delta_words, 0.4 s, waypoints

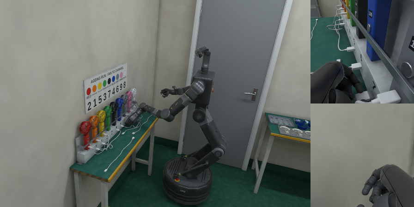R 127 863 2336, -74 67 -10, -42 -34 85, 9, tips 17 30 106, 18 64 108, 7 43 74, -10 41 66, -22 39 59. L -203 993 1886, -58 80 15, 30 4 95, 4, tips 17 -33 107, 18 -59 109, 7 -44 67, -10 -41 60, -22 -40 54. Base. Camera 1023, 3 38 92, 100 -7 0

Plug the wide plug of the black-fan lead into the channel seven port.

R right 0 open 1t500500500i500500500m500500500r500500500l501500500 L left 2 down 1 away 1 tipaway 0 close 4t501490495i502511494m500500499r500499498l500499498
